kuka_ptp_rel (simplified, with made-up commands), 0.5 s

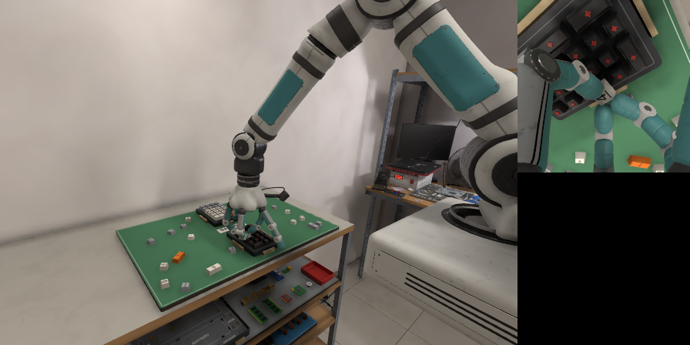R joints -24 33 111 0 36 -69, 512 204 46, 0 0 -100, -5 100 0, 14, tips 0 -15 133, 102 -34 138, 9 12 133, -9 12 133, -102 -34 138. Torso joints 698. Base. Camera -27 583 415, 76 -58 -27, -60 -80 4

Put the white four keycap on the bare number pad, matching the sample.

PTP_REL {A1 0.05, A2 1.18, A3 -0.13, A4 0.00, A5 -1.06, A6 -0.05}
GRIP(17.0)
SET_thumb({thumb_x 0.0, thumb_y -4.5, thumb_z 1.8})
SET_index({index_x 1.0, index_y -0.8, index_z -0.5})
SET_middle({middle_x 3.2, middle_y 3.6, middle_z 2.0})
SET_ring({ring_x -2.8, ring_y 3.6, ring_z 1.9})
SET_little({little_x -1.0, little_y -0.8, little_z -0.5})
